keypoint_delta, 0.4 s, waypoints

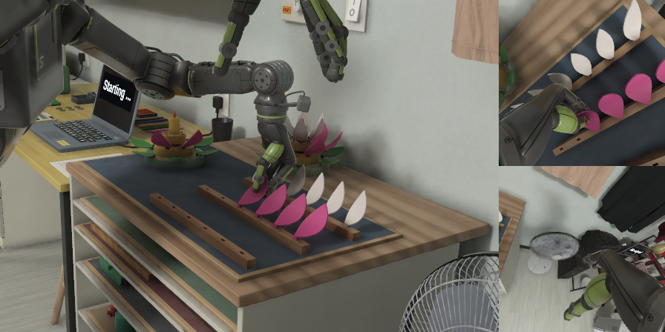R 33 107 710, 0 100 -1, 100 0 8, 96, tips 15 -12 123, 21 106 124, 4 106 125, -13 107 122, -28 104 102. L 38 436 1264, -48 81 -33, -67 -59 -45, 0, tips 15 -38 125, 24 -53 126, 7 -52 126, -10 -40 66, -22 -39 59. Base. Camera 493, 1 29 96, 100 -4 0

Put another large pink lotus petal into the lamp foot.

R500500500500500500500500500 L500497500498497498504502502t502481492i497508496m499508495r500500497l501500498 B500500500
